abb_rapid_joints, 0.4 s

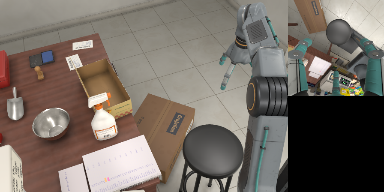R joints 115 21 72 -30 104 120, -136 -450 327, 5 -3 -100, -3 100 -3, 136, tips 0 -76 147, 66 38 148, -66 38 148. Torso joints 513. Camera 398 165 1085, -18 -64 -75, -94 34 -6
MoveAbsJ [115.0,20.9,72.4,-29.8,104.3,120.1], vmax, fine, tool0;
g_MoveTo 136.4;
Set_thumb [0.0,-76.2,147.3];
Set_index [65.8,38.4,147.6];
Set_middle [-65.8,38.4,147.6];
Set_torso [512.8];

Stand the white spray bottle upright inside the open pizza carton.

MoveAbsJ [113.9,17.3,84.2,-8.9,92.2,112.0], vmax, fine, tool0;
g_MoveTo 119.2;
Set_thumb [0.0,-73.0,147.6];
Set_index [61.3,35.3,148.3];
Set_middle [-61.2,35.3,148.3];
